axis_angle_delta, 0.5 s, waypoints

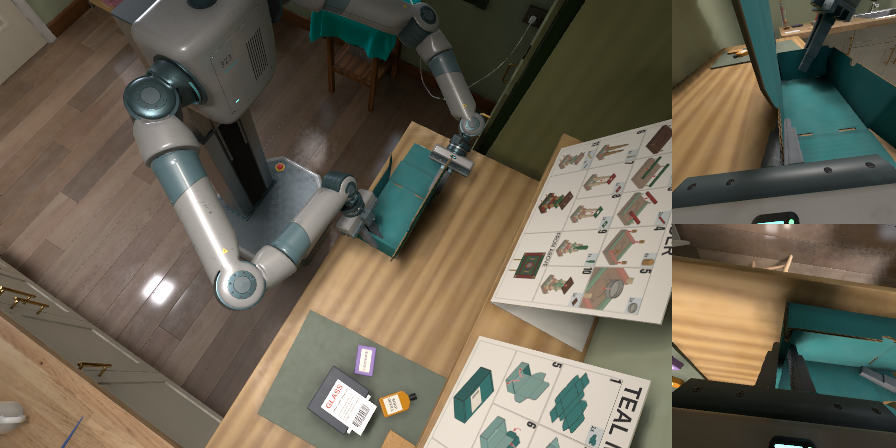R 598 -120 942, 48 1 -88, 0 100 1, 17. L 672 84 920, -1 -88 -47, -100 1 1, 3. Base. Camera 707 -497 2053, -20 30 -93, 85 52 -1

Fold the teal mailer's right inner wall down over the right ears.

right position: -0.1 -0.3 -0.2; rotation: -0.87 0.48 0.05 1.4; gripper: 3.5
left position: 0.1 0.2 -0.1; rotation: 0.31 -0.71 0.63 0.5; gripper: 0.0
base: 0.0 0.0 0.0
